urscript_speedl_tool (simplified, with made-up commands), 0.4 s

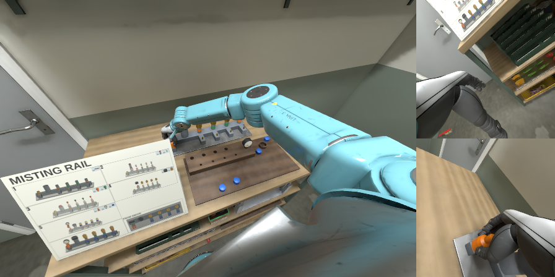R -185 517 477, 1 100 0, -78 1 62, 20, tips 14 27 123, 23 62 124, 6 61 124. L -398 679 -189, 0 100 0, 50 0 -87, 96, tips 15 12 123, 21 -106 124, 4 -106 125. Base. Head -30 46. Camera 1432, 0 71 70, 100 0 0

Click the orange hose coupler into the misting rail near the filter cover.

right: speedl(in_tool([-0.001, -0.001, -0.012, 0.00, 0.00, 0.00]), a=5)
right: rq_move(243)
right: set_thumb([0.000, 0.000, 0.000])
right: set_index([0.000, 0.000, 0.000])
right: set_middle([0.000, 0.000, 0.000])
left: speedl(in_tool([0.000, 0.000, 0.000, 0.00, 0.00, 0.00]), a=5)
left: rq_move(0)
left: set_thumb([0.000, 0.000, 0.000])
left: set_index([0.000, 0.000, 0.000])
left: set_middle([0.000, 0.000, 0.000])
set_base([0.000, 0.000, 0.000])
set_head([0.00, 0.00])
